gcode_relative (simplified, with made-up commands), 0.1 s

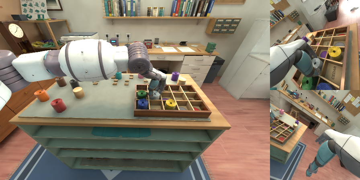R 511 -557 336, 0 0 -100, 100 0 0, 119, tips 21 -14 152, 30 130 154, 6 130 155. L 699 -78 78, 2 -2 -100, -72 69 -3, 48, tips 22 -22 154, 30 -90 155, 5 -90 155. Base. Head 4 38. Camera 262 6 430, 79 6 -61, 7 -100 0

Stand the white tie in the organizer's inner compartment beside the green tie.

T2 G91 G1 X0.0 Y0.0 Z0.0 A0.0 B0.0 C0.0 S50.9
T2 M100 (thumb) 0.0 1.4 0.1
T2 M100 (index) 0.1 -1.5 0.3
T2 M100 (middle) 0.0 -1.3 0.1
